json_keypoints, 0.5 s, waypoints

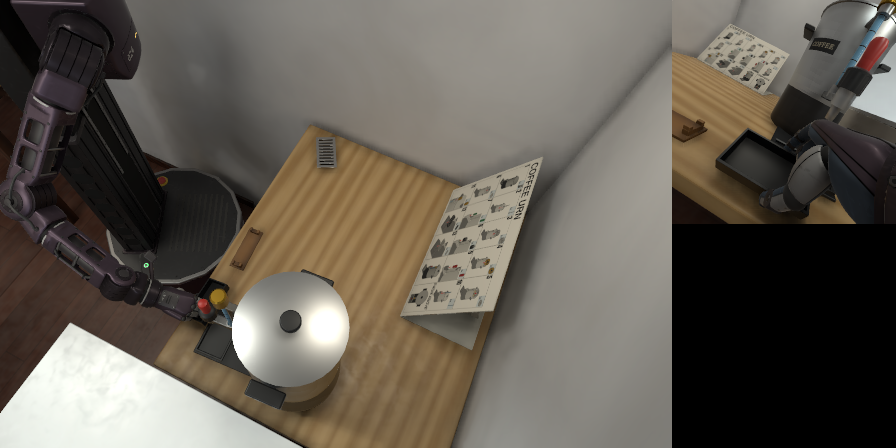R 279 -517 37, 42 12 -90, 84 -42 33, 35, tips 13 6 105, 13 71 105, 5 37 54, -8 33 49, -18 33 44. Base. Camera 540 -880 1152, 5 47 -88, 100 -1 5
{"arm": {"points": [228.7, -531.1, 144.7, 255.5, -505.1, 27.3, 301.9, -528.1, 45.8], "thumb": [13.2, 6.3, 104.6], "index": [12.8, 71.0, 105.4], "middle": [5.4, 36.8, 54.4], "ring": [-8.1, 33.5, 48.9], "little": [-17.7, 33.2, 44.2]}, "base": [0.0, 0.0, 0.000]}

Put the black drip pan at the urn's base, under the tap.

{"arm": {"points": [254.4, -592.4, 163.5, 263.2, -555.0, 48.1, 299.9, -571.1, 52.7], "thumb": [14.6, 29.0, 101.5], "index": [14.6, 48.5, 101.4], "middle": [5.4, 37.8, 52.6], "ring": [-9.0, 35.3, 47.2], "little": [-18.0, 35.2, 42.5]}, "base": [-0.1, 0.1, 0.000]}
